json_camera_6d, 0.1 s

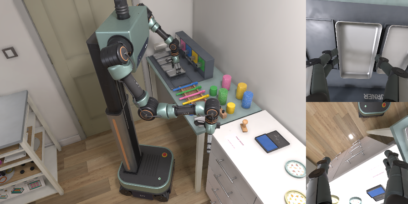R 302 201 1217, 10 74 66, 22 -67 71, 126, tips 0 -75 146, 12 74 147, -12 74 147. L 190 -268 1902, 11 74 66, -34 -60 72, 85, tips 0 52 146, 12 -50 147, -12 -50 147. Base. Camera 1976, -10 -74 -66
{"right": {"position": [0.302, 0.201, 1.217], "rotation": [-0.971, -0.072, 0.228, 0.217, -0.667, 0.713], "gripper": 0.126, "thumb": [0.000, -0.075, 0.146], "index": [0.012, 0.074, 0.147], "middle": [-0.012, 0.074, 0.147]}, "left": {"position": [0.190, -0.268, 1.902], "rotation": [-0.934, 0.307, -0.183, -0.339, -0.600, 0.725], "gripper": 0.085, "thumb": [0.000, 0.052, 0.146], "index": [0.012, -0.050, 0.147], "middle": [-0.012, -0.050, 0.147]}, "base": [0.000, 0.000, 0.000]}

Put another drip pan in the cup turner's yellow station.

{"right": {"position": [0.302, 0.201, 1.217], "rotation": [-0.971, -0.072, 0.228, 0.217, -0.667, 0.713], "gripper": 0.126, "thumb": [0.000, -0.075, 0.146], "index": [0.012, 0.074, 0.147], "middle": [-0.012, 0.074, 0.147]}, "left": {"position": [0.191, -0.264, 1.906], "rotation": [-0.938, 0.297, -0.181, -0.333, -0.615, 0.715], "gripper": 0.071, "thumb": [0.000, 0.039, 0.146], "index": [0.012, -0.040, 0.147], "middle": [-0.012, -0.040, 0.147]}, "base": [0.000, 0.000, 0.000]}
